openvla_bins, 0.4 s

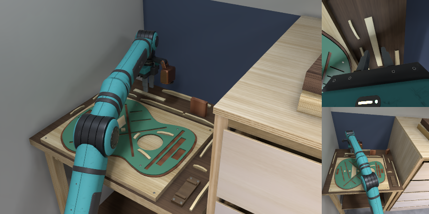R -55 -90 1566, 2 83 56, 56 -47 69, 34. Camera 822, -2 -83 -56

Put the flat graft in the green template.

129 144 138 128 128 128 78
